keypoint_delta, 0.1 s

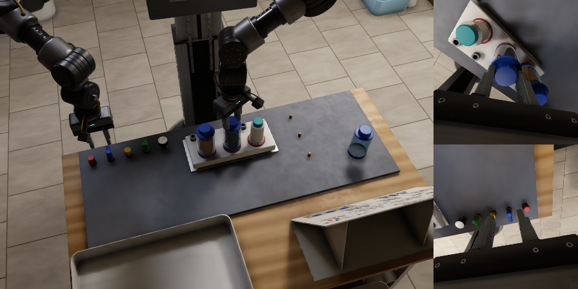R -368 1011 759, 0 100 0, -97 0 -26, 38. L 20 1027 842, 0 100 0, -71 0 -70, 37. Base. Camera 1200, -2 81 59, 100 3 0

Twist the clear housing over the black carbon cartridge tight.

R500500500 L500500500491500525509500473
